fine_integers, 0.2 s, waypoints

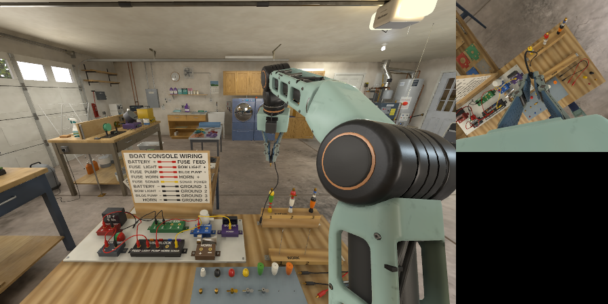R 594 -25 455, 29 -12 -95, -37 -93 0, 10. Base. Camera 12 136 681, 94 1 -34, 1 -100 0
59364,-2454,45505,29893,-5658,4813,1031,0,0,0

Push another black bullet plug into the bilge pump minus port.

59494,-2462,48702,29883,-5590,4857,0,0,-35,0
